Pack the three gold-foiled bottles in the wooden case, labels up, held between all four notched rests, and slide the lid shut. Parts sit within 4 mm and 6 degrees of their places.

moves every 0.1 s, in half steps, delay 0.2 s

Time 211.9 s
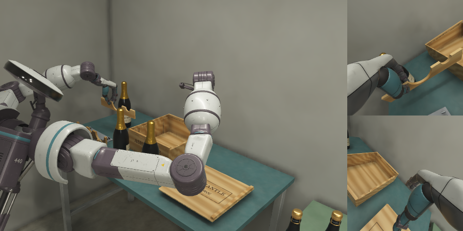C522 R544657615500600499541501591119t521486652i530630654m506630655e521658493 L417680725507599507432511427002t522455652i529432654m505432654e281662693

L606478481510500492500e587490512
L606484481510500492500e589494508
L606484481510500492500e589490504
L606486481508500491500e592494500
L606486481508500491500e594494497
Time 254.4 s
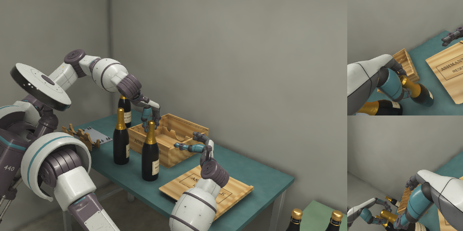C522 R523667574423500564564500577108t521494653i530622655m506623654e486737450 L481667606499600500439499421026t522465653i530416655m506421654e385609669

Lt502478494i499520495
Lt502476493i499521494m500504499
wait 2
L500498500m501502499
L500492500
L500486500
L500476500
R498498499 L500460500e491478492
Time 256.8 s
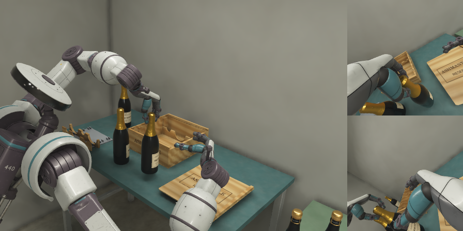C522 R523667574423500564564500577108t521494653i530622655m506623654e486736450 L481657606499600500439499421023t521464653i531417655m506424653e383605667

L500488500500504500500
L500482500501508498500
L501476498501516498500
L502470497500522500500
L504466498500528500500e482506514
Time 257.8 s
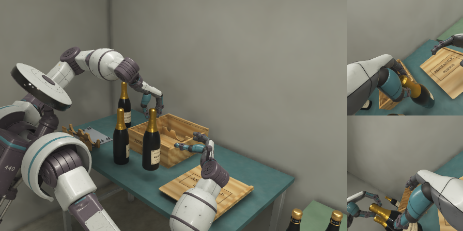C522 R523667574423500564564500577108t521494653i530622655m506623654e486736450 L483650605500600501419500442023t522464653i531417655m506424653e379608671

L507456497500538500500e493520515
L504454493500538500500e495516511
L504454493499538497500e497514508
L506458494498538499500e497514508
L505456496498538499500e504514505
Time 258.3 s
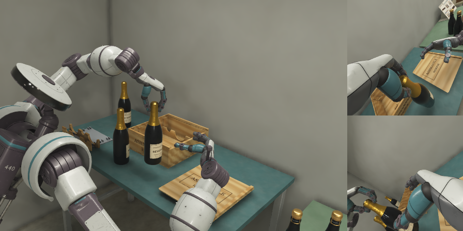C522 R523667574423500564564500577108t521494653i530622655m506623654e486736450 L485641605500600501404500473023t522464653i531417655m506425653e379616676

L506454494500538500500e508512503
R489500507 L506456494500536500500e512514500
R469498523e499500497 L506458494499536502500e514514500
R447498540e499498497 L505458496497536501500e515512498
R427498554500498500500e502498501 L504460498498532499500e517510496
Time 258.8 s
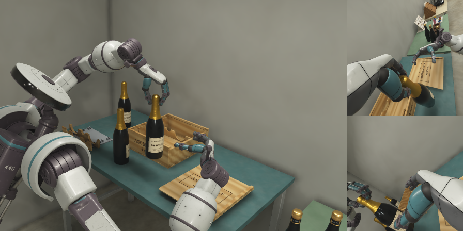C522 R523667575423500564564500577108t521494653i530622655m506623654e486737450 L487633604500600501400500506023t522464653i531417655m506425653e381620677

R425498557e503500502 L502468497500526500500e515508495
R434496549502500501500e505496503 L500474496500520500500e513504494
R457498532 L500480496499512502500e508500495
R478498512 Le504500498
R494498501
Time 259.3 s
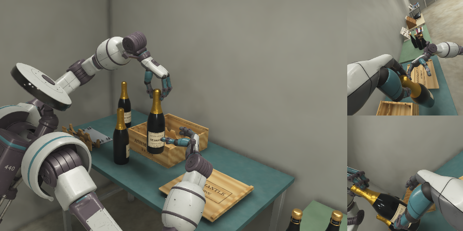C522 R507666587423500563563500577108t521494653i530622655m506623654e487736451 L488626603500600500405500532023t522464653i531417655m506425653e385623676

L498488499
hold
hold
hold
R497498498
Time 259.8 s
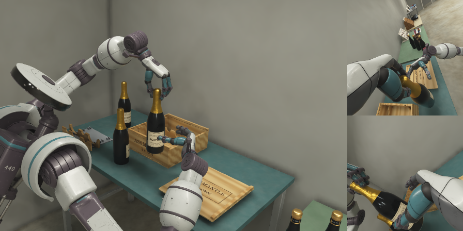C522 R504666589423499564564500577108t521494653i530622655m506623654e487736451 L489626603500600500406500534023t522464653i531417655m506425653e385623676

hold
hold
R498498499
hold
R497498501t500502500i500498500m500498500
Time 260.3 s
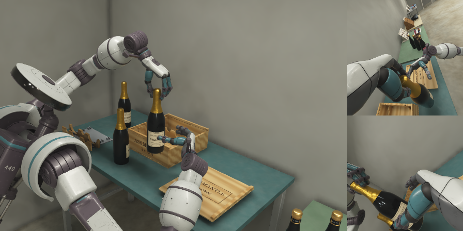C522 R504666589423499564564500577108t521494653i530622655m506623654e487736450 L489626603500600500406500534023t522464653i531417655m506425653e385623676

R488500509500498500500t500504501m500499500
R476504520500496500500t500508501i500496501m500498500 Lm500501500
R463506529500496500500t499500500i500500499
R459506531500496500500t500498500i500501500
R460502530
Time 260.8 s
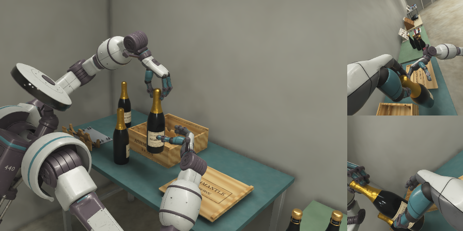C522 R502667591422499563563500578102t522498654i530620655m506622654e488736451 L489626603500600500406500534023t522464653i531417655m506425653e385623676

R463500526500498500500t500501500i500498500m500498500
R465500523t500502500i500498500m500499500
R470500522t500506501i500496501m500498500
R475498517t500499500i500499500
R481498512t500499500i500501500m500499500
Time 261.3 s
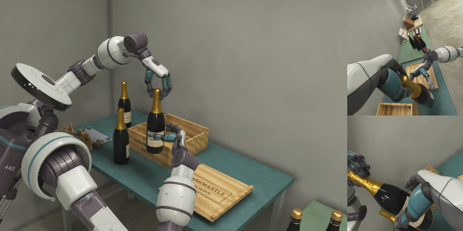C522 R493668598420499561561500580101t521498654i530618655m506620654e490735454 L489626603500600500406500534023t522464653i531417655m506424653e385623676

R488498504t500506500i500496500m500497500
R494498501t500516501i500490501m500495500
Rt501520501i500487501m500493500
Rt500495499i500502499m500498500
Ri500505499m500497500
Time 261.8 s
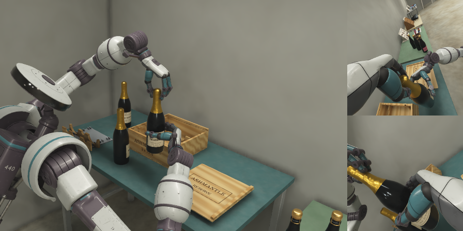C522 R489668601420499561561500580090t521504654i530614655m506616654e492734455 L489626603500600500406500534023t522464653i531417655m506424653e385623676

Rm500495500
Rm500491500
Rm500489500 Li498523492m501502499
Rt500499500m500489500
Rt500510501i500494501m500499500 L498488499
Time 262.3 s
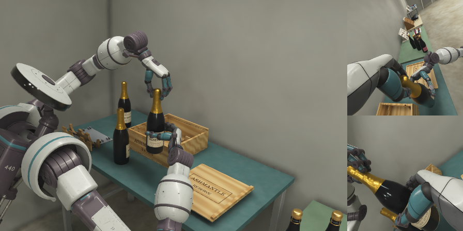C522 R489668601421499561561500579091t521500653i530615655m506608654e492734455 L489626603500600500406500534023t522464653i531417655m506424653e385623676

Rt501521501i500487501m500498499
Rt501530500i500482501m500497499
Rt502523499m500491498
Rt502522499i500487499m500486498
hold
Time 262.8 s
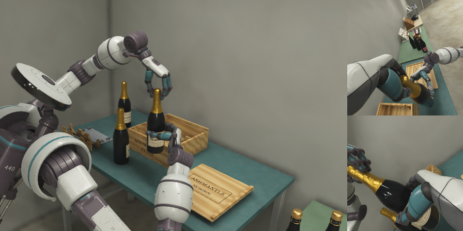C522 R489668601421499561561500579079t520507654i530607656m506607655e492734455 L489625603500600500406500534023t523464653i530417655m506424653e385623676

hold
Rt501518500i500492500m500491499
Rt500506500i500498500m500497500
Rt500501500i500501500m500501500
Rt500499500i500501500m500501500
Ri500501500m500501500
Ri500501500m500501500
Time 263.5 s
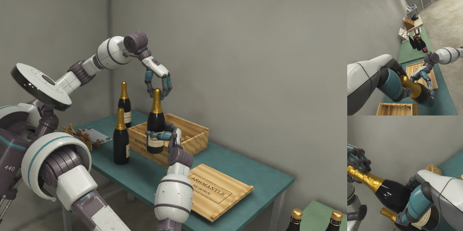C522 R489668601420499561561500580081t521505654i530607655m506606655e492734455 L489625603500600500406500534023t523464653i530417655m506424653e385623676

Rt500499500i500502500m500502500
Rm500502500 Lt502477492
hold
R494498501i500502500m500502500
R493498503t501500500i500501499m500498500
Rt501503500i500498499m500494500
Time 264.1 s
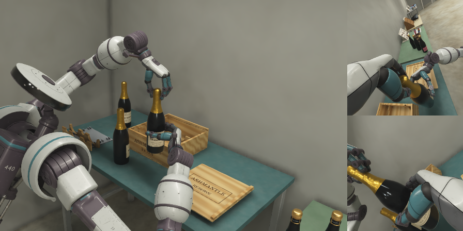C522 R489668601421499561561500579085t521503654i530609655m506609655e492734455 L489625603500600500406500534023t522465653i530417655m506424653e385623676

Rt500507500i500493500m500491500
Rt500510500i500491500m499500500
Rt500499500i500499500m499500500
Rt500509500i500495500m500496499
Rt501518500i499488500m500491499
Rt502527499i499483499m501489499
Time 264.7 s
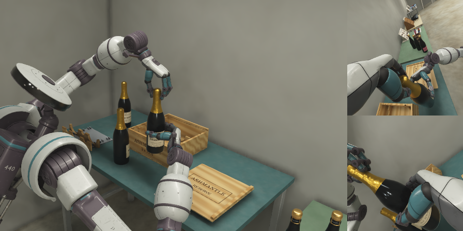C522 R488668602421499561561500579082t521504653i530606655m505607655e492733455 L489625603500600500406500534023t522465653i530417655m506424653e385623676

hold
Rt501528498i500483498m500489498
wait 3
L498500499t502482495i499517495m500501500
Lt501494499i500506499
Lt500501500i500499500m500499500
R497496498
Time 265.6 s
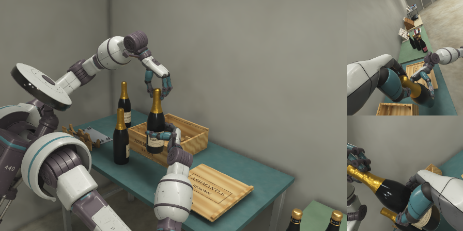C522 R488668602421499561561500579078t521505653i530604654m505604654e492733455 L489626603500600500406500534023t522465653i530417655m506424653e385624676

R497494498 L497496498i500499500m500499500
Rt509528499 Lt500501500i500499500m500498500
Lt500503500i500497500m500495500
Rt512528499i500485499 Lt500507500i500495499m500491500
Lt499509500i500493499m500488501
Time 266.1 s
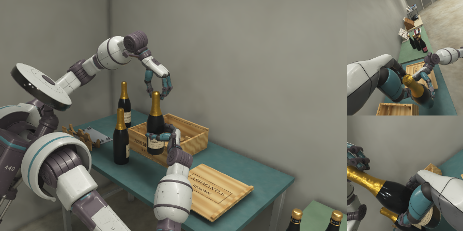C522 R488668602421499561561500579078t514505653i529603654m505605654e492734455 L489625603500600500406500534026t522466653i530415656m506423653e385623676

Li500495499m500490501
Li500498500
Rt511528499
L498496499
L498478499
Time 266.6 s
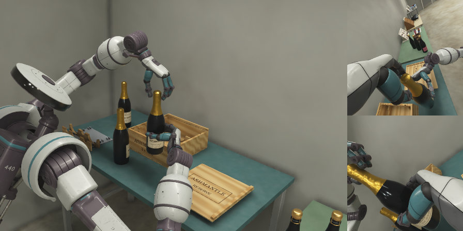C522 R488668602421499561561500579078t517505653i528604654m505605654e492734455 L489626603500600500406500534045t521475653i530408654m506410654e385624676

L497456498
L497432498e504458479
L497420498e505450473
L498424496e504456474
R500494500 L498442496
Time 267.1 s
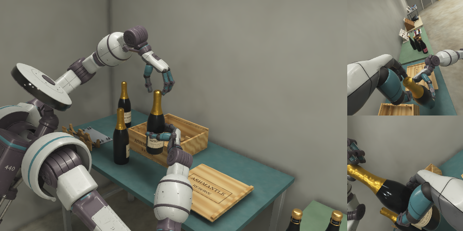C522 R488668602421499561561500579078t518505653i528604654m505605654e492734455 L489618603499600499406500534046t521475653i530409655m506409654e386619673

R505494515494502501500 L498468499
R512494531491504504500t511529499 L497488501
R518492551485508505500t504528499i501484499m501490499
R524494567481510505500e561436531
R529492579478512505500e556468572
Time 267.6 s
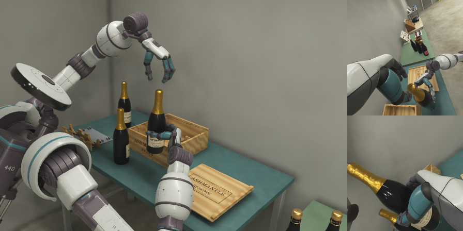C522 R489668605421500562561503579078t519505653i528604654m505604654e495731456 L489605603499600500406500534046t521475653i530409655m506409654e387612669

R532494586474512508500e543510613
R535492595471514508500e543506628
R537490600471516508500
R531490602470516507500
R528494600467516508500
